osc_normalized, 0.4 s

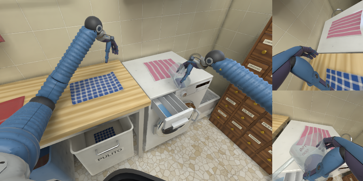R 835 -9 105, -12 45 -88, 96 27 0, 96, tips 15 -11 142, 23 99 142, 6 100 142, -11 100 137. L 765 452 206, 0 0 -100, -100 0 0, 116, tips 15 27 139, 23 -111 142, 6 -111 142, -11 -111 137. Camera 91 31 579, 71 26 -66, 34 -94 -1

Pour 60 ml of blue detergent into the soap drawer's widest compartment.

[-0.341, -0.102, -0.035, -0.371, -0.134, 0.173, -0.40, 0.000, 0.000, 0.000, 0.000, 0.000, 0.000, 0.000, 0.000, 0.000, 0.000, 0.000, 0.000, 0.000, 0.000, 0.000, 0.000, 0.000, 0.000, -1.00, 0.000, 0.000, 0.000, 0.000, 0.000, 0.000, 0.000, 0.000, 0.000, 0.000, 0.000, 0.000]
